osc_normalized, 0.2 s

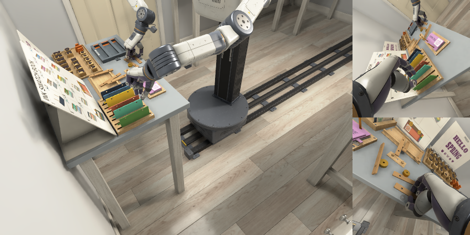R 474 -217 796, 0 0 -100, 98 -21 0, 4, tips 18 33 106, 18 60 108, 6 43 69, -10 41 61, -21 40 55. L 731 169 939, 28 -17 -95, 24 97 -10, 13, tips 15 -33 124, 23 -61 125, 7 -61 125, -10 -40 66, -21 -39 60. Base. Camera 1072 717 1467, -46 -51 -72, -69 72 -6

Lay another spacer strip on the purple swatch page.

[0.000, 0.001, 0.030, 0.000, 0.000, 0.000, 1.00, 0.004, 0.014, -0.004, 0.000, -0.018, -0.002, 0.000, 0.006, -0.012, 0.001, 0.005, -0.011, -0.002, 0.000, -0.013, 0.000, 0.000, 0.000, 0.000, 0.000, 0.000, 0.72, 0.000, 0.000, 0.000, 0.000, 0.000, 0.000, 0.000, 0.000, 0.000, 0.000, 0.000, 0.000, 0.000, 0.000, 0.000, 0.000, 0.000, 0.000]
